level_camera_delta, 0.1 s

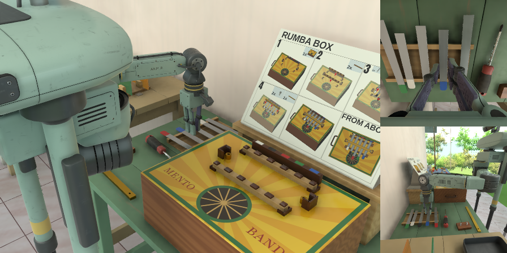R 11 674 1165, 0 100 -1, -76 0 -65, 19. Base. Camera 737, 0 50 87, 100 0 0

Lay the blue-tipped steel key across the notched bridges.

R501506500501500500500 B500500500
